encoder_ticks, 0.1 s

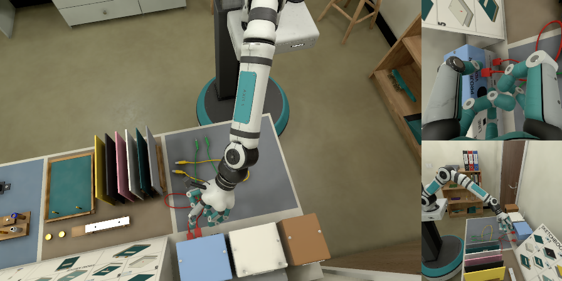R joints 21 42 84 -57 23 -85, 751 -358 115, 46 -53 -71, -18 73 -66, 51, tips 0 -39 147, 26 -8 108, 20 28 147, -15 21 147, 20 7 93. Torso joints 554. Base. Camera 859 -324 927, -40 4 -91, 19 98 -4
2291,2524,3001,1401,2310,1081,51,0,-39,147,26,-8,108,20,28,147,-15,21,147,20,7,93,554,0,0,2048

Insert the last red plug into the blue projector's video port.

2318,2527,2969,1656,2305,839,51,0,-39,147,26,-8,109,20,28,147,-15,21,147,20,6,93,554,0,0,2048
